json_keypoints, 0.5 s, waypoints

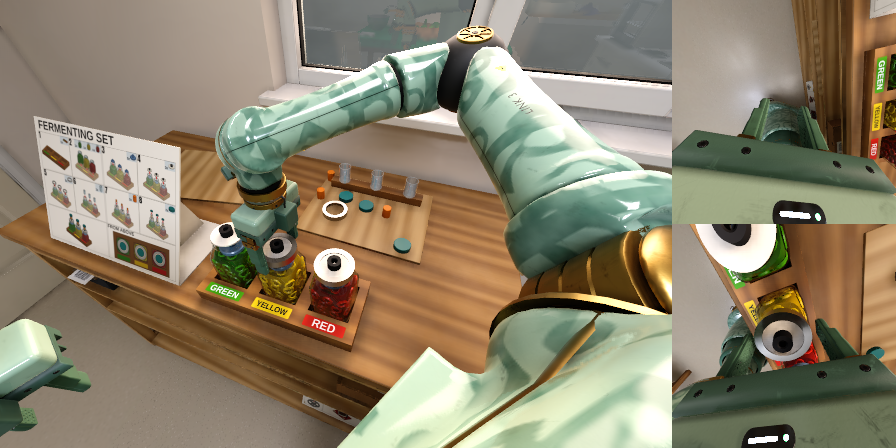R 449 -170 144, -1 0 -100, 41 -91 -1, 84. L 403 149 168, 17 2 -98, 9 -100 0, 40. Base. Head -40 45. Camera 143 -52 519, 54 -45 -71, -64 -77 0
{"right": {"points": [449.9, -170.4, 264.1, 427.6, -122.7, 144.4, 469.8, -217.6, 143.8]}, "left": {"points": [382.0, 147.0, 286.5, 405.5, 118.9, 168.4, 400.1, 178.9, 168.4]}, "base": [0.0, 0.0, 0.000], "head": [-0.697, 0.787]}

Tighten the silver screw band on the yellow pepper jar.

{"right": {"points": [450.0, -169.9, 264.1, 397.1, -168.9, 144.5, 501.0, -172.3, 143.7]}, "left": {"points": [381.8, 147.0, 286.6, 405.3, 118.8, 168.5, 399.8, 178.9, 168.5]}, "base": [0.2, 0.0, 0.000]}
